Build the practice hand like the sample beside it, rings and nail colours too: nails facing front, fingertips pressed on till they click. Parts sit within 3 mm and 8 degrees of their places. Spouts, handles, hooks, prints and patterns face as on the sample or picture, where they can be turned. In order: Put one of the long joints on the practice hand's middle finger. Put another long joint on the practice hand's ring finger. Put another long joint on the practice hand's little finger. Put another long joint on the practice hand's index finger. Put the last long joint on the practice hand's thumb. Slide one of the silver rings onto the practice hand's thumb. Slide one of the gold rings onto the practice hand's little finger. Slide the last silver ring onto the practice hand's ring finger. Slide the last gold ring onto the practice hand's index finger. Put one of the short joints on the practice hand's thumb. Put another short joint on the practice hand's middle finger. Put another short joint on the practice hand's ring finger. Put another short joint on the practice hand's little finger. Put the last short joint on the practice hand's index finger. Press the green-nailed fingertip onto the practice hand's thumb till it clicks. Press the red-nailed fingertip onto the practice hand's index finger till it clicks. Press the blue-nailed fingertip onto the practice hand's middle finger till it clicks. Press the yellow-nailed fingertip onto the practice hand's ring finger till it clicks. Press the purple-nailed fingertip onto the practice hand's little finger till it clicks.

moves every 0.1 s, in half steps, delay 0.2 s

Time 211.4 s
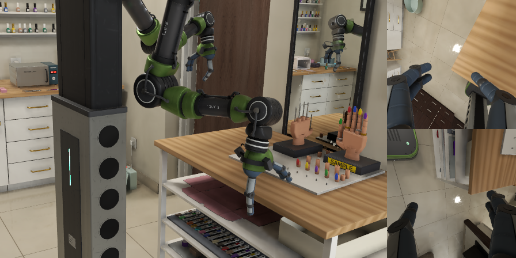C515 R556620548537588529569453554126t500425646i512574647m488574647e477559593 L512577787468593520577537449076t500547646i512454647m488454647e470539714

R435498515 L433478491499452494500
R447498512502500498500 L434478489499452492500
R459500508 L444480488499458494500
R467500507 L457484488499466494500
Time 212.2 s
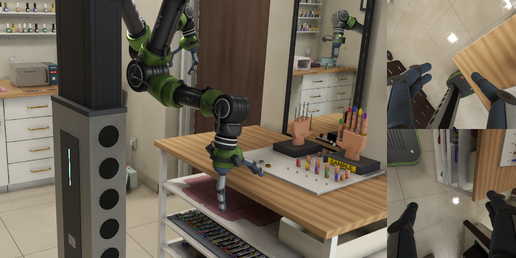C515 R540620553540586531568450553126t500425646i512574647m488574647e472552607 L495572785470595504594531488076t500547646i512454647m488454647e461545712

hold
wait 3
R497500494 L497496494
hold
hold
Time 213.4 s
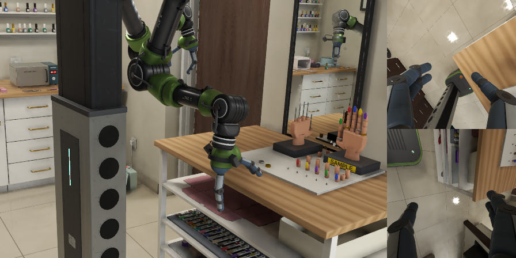C515 R540620552540587531568450553126t500425646i512574647m488574647e473552608 L494571785470595504595531489076t500547646i512454647m488454647e461545712

B505506472
B507509462
B508510453
B509512445
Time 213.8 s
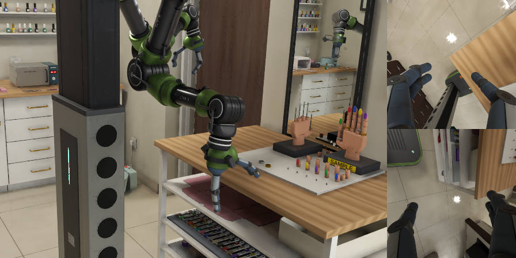C515 R536620550541586528571450549126t500425646i512574647m488574647e473552609 L505571784470595506594530483076t500547646i512454647m488454647e469545714

B510513438
B512515432
B513516426
B513517422
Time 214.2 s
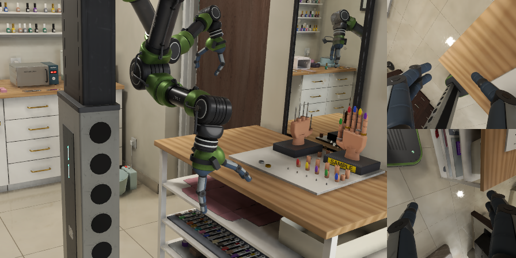C515 R527620544545587521578450537126t500425646i512574647m488574647e474552613 L534571780471595511590531468076t500547646i512454647m488454647e488545717

B514517418
B515518415
B515518414
B515518414
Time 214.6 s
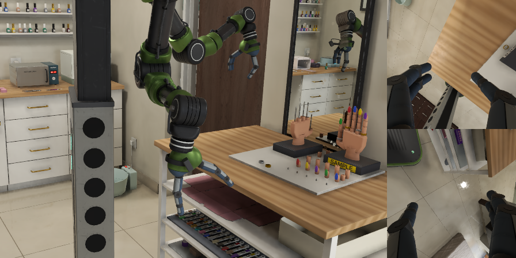C515 R509620537549586509585450515126t500425646i512574647m488574647e476552617 L577571764475595517578531446076t500547646i512454647m488454647e514545715

B515518416
B514518418
B513517421
B513516425
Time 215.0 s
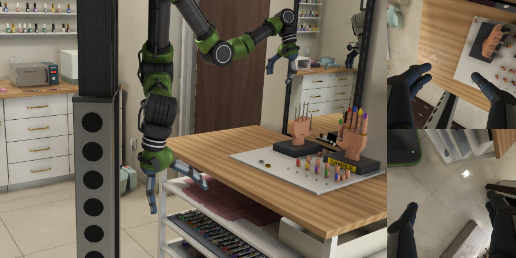C515 R493620536550587497586450494126t500425646i512574647m488574647e479552621 L613571739480595523563531429076t500547646i512454647m488454647e539545707

B512515430
R498502498 B511513437
B509512444
B508510453
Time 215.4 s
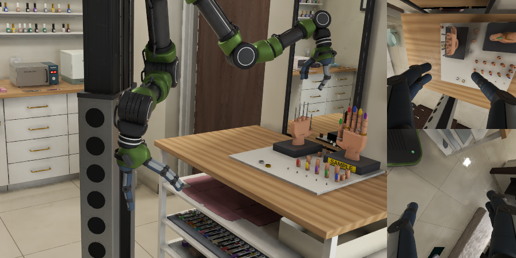C515 R478620537548587487583450477126t500425646i512574647m488574647e483552624 L637571712485595527547531417076t500547646i512454647m488454647e559545696

L496496498500500500500 B506509461
B505507470
B503505479
B502502489
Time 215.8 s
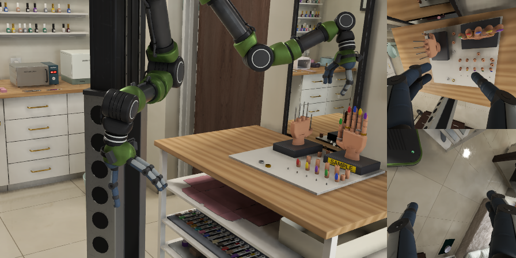C515 R471620539547587482580450468126t500425646i512574647m488574647e485552625 L648571696488595528538531413076t500547646i512454647m488454647e569545687

hold
hold
hold
hold
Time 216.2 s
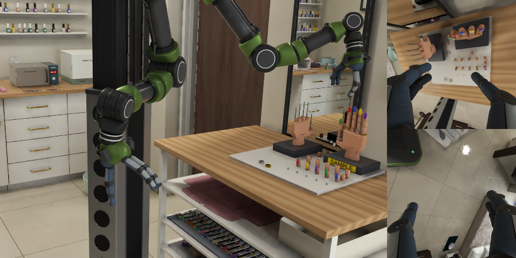C515 R469620540546587480579450466126t500425646i512574647m488574647e486552625 L651571691489595529535531412076t500547646i512454647m488454647e571545686

hold
L493504509496500498500t500495500i500505500m500505500
L484514522490500497500t500488500i500512500m500512500
L466538540483500494500i500512500m500512500
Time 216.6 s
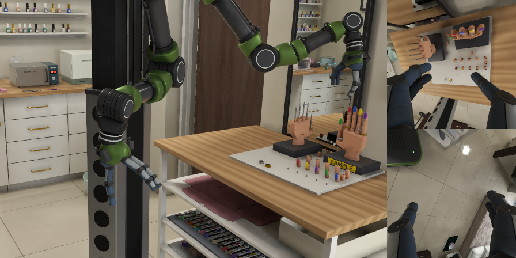C515 R469620540546587480579450466126t500425646i512574647m488574647e485552625 L651571691489595528535531412075t500547646i512454647m488454647e571545686

L449562554481504492500t500488500i500512500m500512500
L438590557479506492500t500495499i500504499m500504499
L435608551481510492500t500482495i500513497m500513497
L439624534483510494500t500495499i500503499m500503499
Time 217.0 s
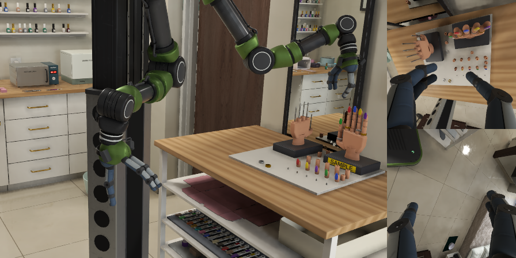C515 R469620540546587480580450466126t500425646i512574647m488574647e486552625 L646578697492597521535522409049t500533646i512468647m488468647e562551690

L444630522485512495500t500485496i500512498m500512498
L448636507490512497500t500506503i500497502m500497502
L452638499492514497500t500507502
L457640490494516497500
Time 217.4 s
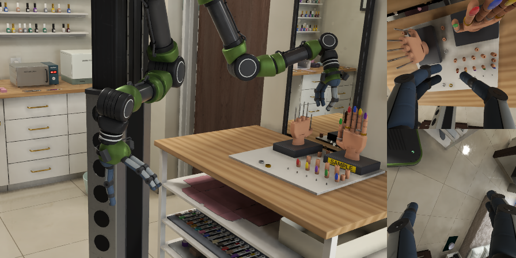C515 R469620540546587480579450466126t500425646i512574647m488574647e485552625 L637597703496599512531512406027t500521643i512477645m488477645e550557692

L462640486496516498500i500498500m500498500
L470638485500516498500
L476630484502516500500
L483608488504516500500
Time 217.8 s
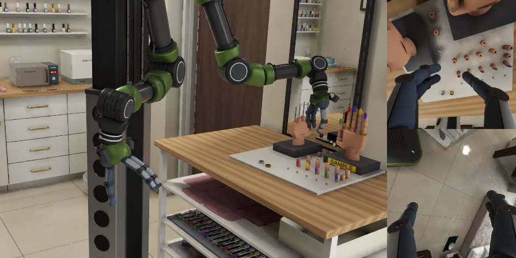C515 R469620540546587480579450466126t500425646i512574647m488574647e485552625 L631619702498600509523509403041t500530645i512472647m488472647e545559691

L489580491504512500500
L493546495504508500500
hold
hold
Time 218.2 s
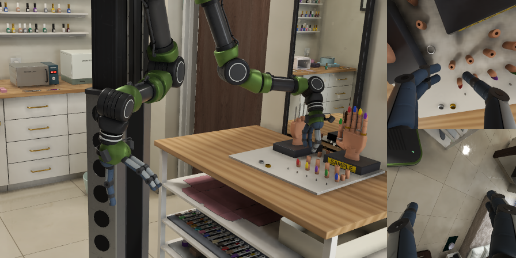C515 R469620540546587480580450466126t500425646i512574647m488574647e485552625 L629636700498599510515511402041t500530645i512472646m488472646e546559690

hold
hold
L498514500t500496500i500505500m500505500
L498530502
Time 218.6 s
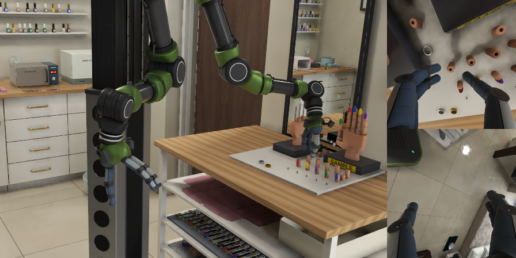C515 R469620540546587480579450466126t500425646i512574647m488574647e485552625 L628638700498599511514512402041t500530645i512472646m488472646e546559690

L498540502t500496500
L498538502t500496500i500505500m500505500
L498528502t500496500
L498520500t500496500i500505500m500505500
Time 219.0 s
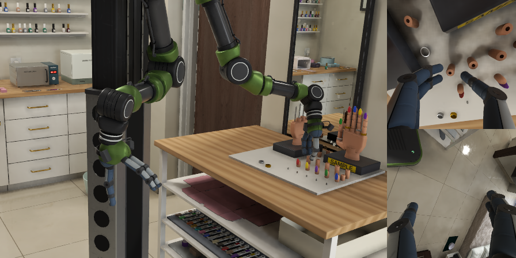C515 R469620540546587480579450466126t500425646i512574647m488574647e485552625 L629644700498599511514511402029t500524645i512478646m488478646e548558691

Lt500496500i500505500m500505500
Lt500496500i500505500m500505500
Lt500496500i500505500m500505500
Lt500496500i500505500m500505500
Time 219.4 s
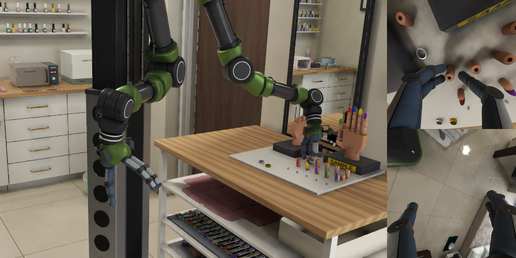C515 R469620540546587480579450466126t500425646i512574647m488574647e485552625 L629646700498599511514511402019t500519645i512483646m488483646e549557691

Lt500496500i500505500m500505500
L498496500t500496500i500505500m500505500
L498490500t500496500i500505500m500505500
L498480500t500496500i500505500m500505500
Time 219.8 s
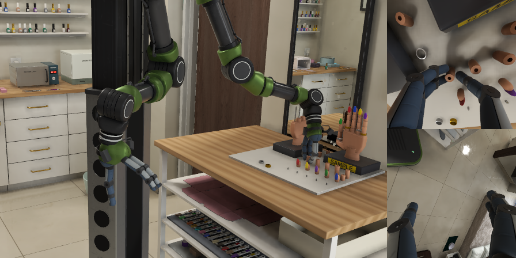C515 R469620540546587480579450466126t500425646i512574647m488574647e485552625 L629646700498599511514512402010t500515645i512488647m488488647e549557691

L498462502500498500500t500498499i500502499m500502499
L499442506502494500500t500492496i500506497m500506497
L502416520504486500500t500486493i500510495m500510495
L506396536504478502500t500485493i500511495m500511495
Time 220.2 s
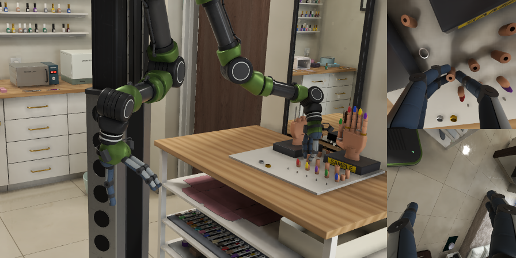C515 R469620540546587480579450466126t500425646i512574647m488574647e485552625 L629641701498599512515512402007t500514645i512490647m488490647e547558691

L510382553504472502500i500511495m500511495
L511378567502470502500
L510382577500468500500
L509384586498468500500t500487495
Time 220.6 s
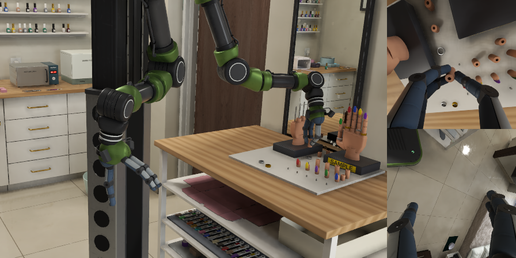C515 R469620540546587480579450466126t500425646i512574647m488574647e485552625 L630622709496599513529514405005t500512644i512491646m488491646e545559692

L505388590498468500500
L504390594498468500500
L500392597498468500500
L498394599498468498500
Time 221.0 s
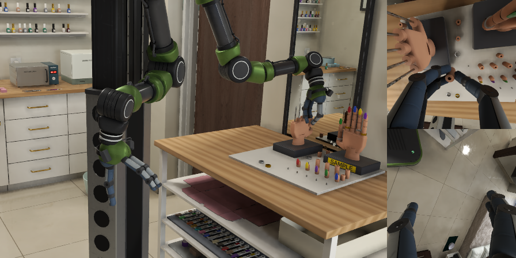C515 R469620540546587480579450466126t500425646i512574647m488574647e485552625 L632607721494599511544512411005t500512644i512491646m488491646e548557697

L494400597498468498500
L492408593498470498500
L490426577500474500500
L492448557500480500500
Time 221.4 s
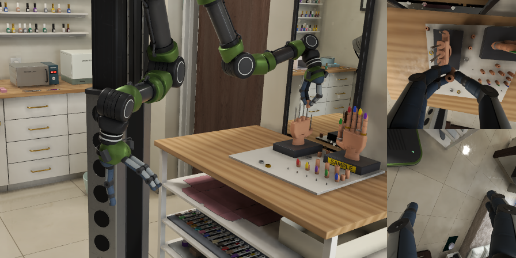C515 R469620540546587480579450466126t500425646i512574647m488574647e485552625 L631591737494599508558511420005t500512644i512491646m488491646e551554704

L493470533
L495484515
hold
hold
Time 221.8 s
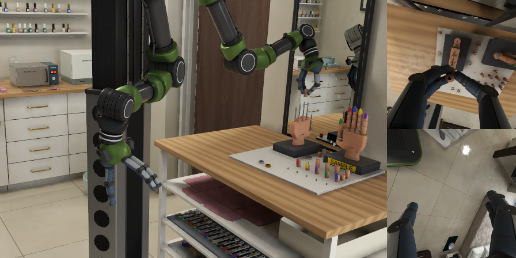C515 R469620540546587480579450466126t500425646i512574647m488574647e485552625 L630585744493599508565510425005t500512644i512491646m488491646e553552708

hold
L496506500
L496516500
L496526500
L496530498
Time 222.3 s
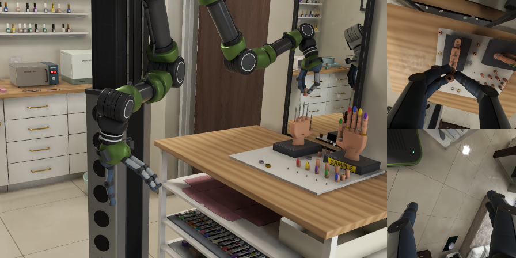C515 R469620540546587480579450466126t500425646i512574647m488574647e485552625 L630585744493599508565511425005t500512644i512491646m488491646e553552708

L496530498
L496530498
L496534498
L496542498
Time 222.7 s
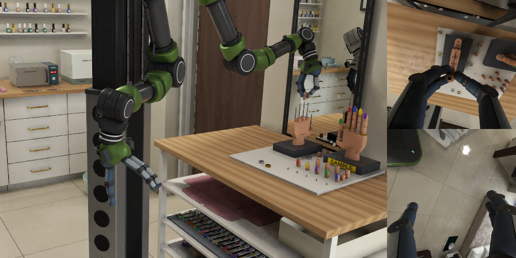C515 R469620540546587480579450466126t500425646i512574647m488574647e485552625 L630590745493599508565511425005t500512644i512491646m488491646e552553707

L498552498
L498560498
L498560498
L496556498
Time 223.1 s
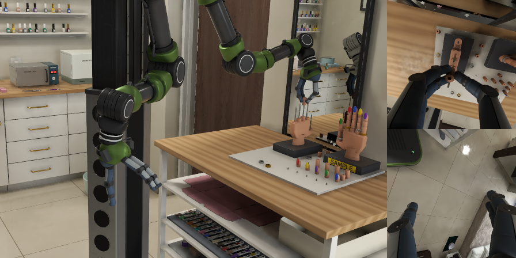C515 R469620540546587480579450466126t500425646i512574647m488574647e485552625 L630598744493599508565511425005t500512644i512491646m488491646e551553707

L496542500
L496530500
hold
hold
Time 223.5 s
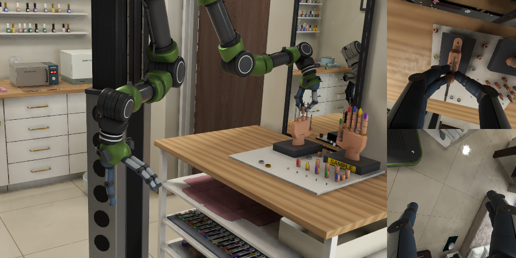C515 R469620540546587480579450466126t500425646i512574647m488574647e485552625 L630606744493599508565511425005t500512644i512491646m488491646e550554706

hold
L498500498
hold
hold
Lt500494498i500506498m500506498
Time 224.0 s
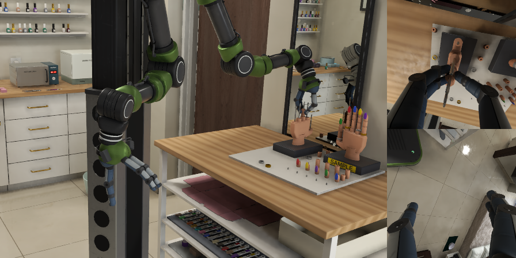C515 R469620540546587480579450466126t500425646i512574647m488574647e485552625 L630607744493599508565511425006t500513645i512490646m488490646e550554706

Lt500501500i500501500m500501500
Lt500501500i500499500m500499500
Lt500502500i500497500m500497500
Lt500503500i500496500m500496500
Lt500508500i500489500m500489500
Lt500516501i500483500m500483500
Lt500512501i500486500m500486500
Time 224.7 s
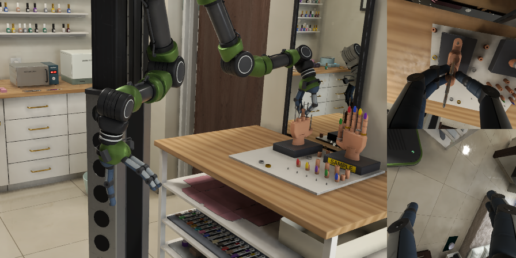C515 R469620540546587480579450466126t500425646i512574647m488574647e485552625 L630608744493599508565511425012t500516645i512487646m488487646e550554706

hold
hold
hold
hold
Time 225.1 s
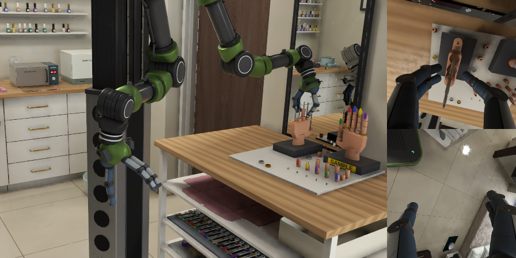C515 R469620540546587480579450466126t500425646i512574647m488574647e485552625 L630607744493599508565511425040t500529646i512472646m488472646e550554706

hold
L498494500
L498484500
L498466498
L495442492502498502500
L492414483504498504500
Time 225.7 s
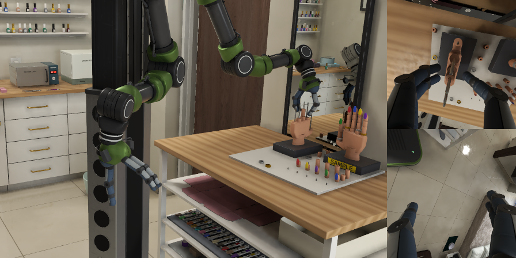C515 R469620540546587480579450466126t500425646i512574647m488574647e485552625 L630605744493599508565511425041t500529646i512472646m488472646e550554706

L488410461504494504500
L485430433504486504500
L486474405504478504500
L490518384502472504500
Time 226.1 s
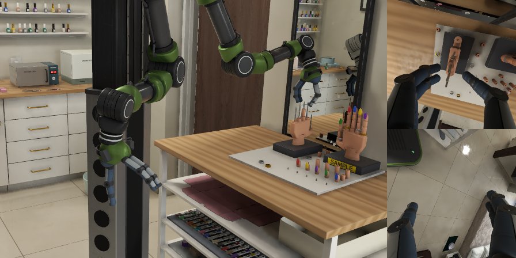C515 R469620540546587480579450466126t500425646i512574647m488574647e485552625 L629594740491599510567513427041t500529646i512472646m488472646e550555704

L497554376502468502500
L505578375500468500500
L512592380500470500500
L514600386500472498500
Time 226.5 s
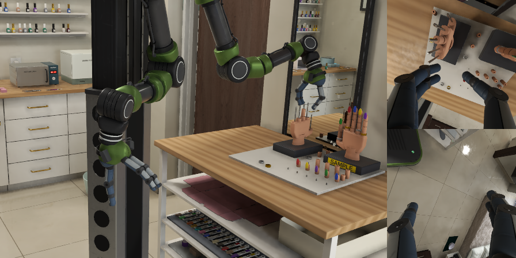C515 R469620540546587480580450466126t500425646i512574647m488574647e485552625 L629601719488599509579515441041t500529646i512472646m488472646e544559695

L517606394500474498500
L520612397500474496500
L521616407498476496500
L521618415497478494500
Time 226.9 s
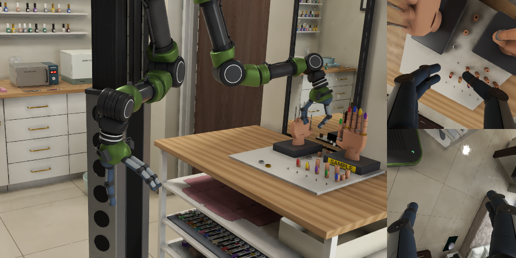C515 R469620540546587480580450466126t500425646i512574647m488574647e485552625 L632616705487599508586516451041t500529646i512472646m488472646e540561689

L517608434497480494500
L511590455499486494500
L505562475499490494500
hold
